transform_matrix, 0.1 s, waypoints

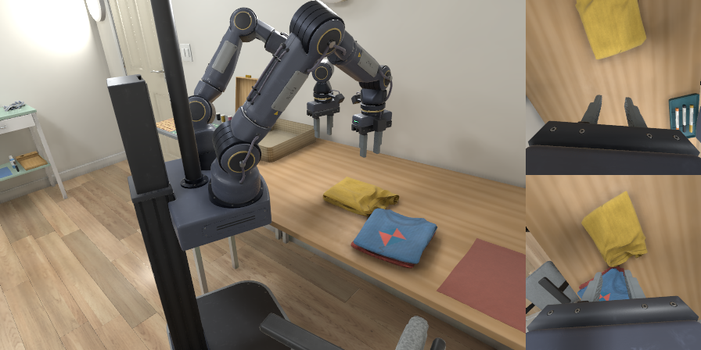R 483 -214 992, 0 0 -100, 100 1 0, 40. L 474 37 980, 0 0 -100, -100 -1 0, 41. Base. Camera -183 -1006 1423, 32 84 -44, 91 -40 -8
right matrix: -0.005 1.000 -0.003 0.483 1.000 0.005 0.004 -0.214 0.004 -0.003 -1.000 0.992; gripper: 0.040
left matrix: 0.010 -1.000 -0.002 0.474 -1.000 -0.010 0.001 0.037 -0.001 0.002 -1.000 0.980; gripper: 0.041
base: 0.000 0.000 0.000

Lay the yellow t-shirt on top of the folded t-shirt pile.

right matrix: -0.135 0.991 -0.004 0.487 0.991 0.136 0.004 -0.210 0.005 -0.003 -1.000 0.989
left matrix: 0.140 -0.990 0.005 0.471 -0.990 -0.140 0.002 0.036 -0.001 -0.006 -1.000 0.978
